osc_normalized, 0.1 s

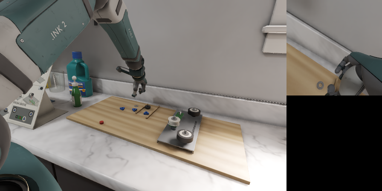R 703 254 78, -2 17 -98, 99 11 -1, 21, tips 16 22 106, 17 72 107, 6 44 74. Base. Camera 83 -232 362, 76 55 -34, 59 -80 3

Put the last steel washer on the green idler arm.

[0.008, 0.018, -0.082, 0.000, 0.000, 0.000, 0.57, 0.000, 0.000, 0.000, 0.000, 0.000, 0.000, 0.000, 0.000, 0.000, 0.000, 0.000, 0.000]
